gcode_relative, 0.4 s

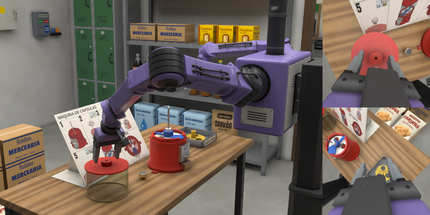R 553 -265 1045, 36 45 -82, 78 -63 0, 60. L 526 362 903, 34 -18 -92, -47 -89 0, 70. Base. Camera -351 1366 1420, 52 -82 -25, -84 -54 0

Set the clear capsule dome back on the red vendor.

T2 G91 G1 X-0.2 Y-0.2 Z-9.0
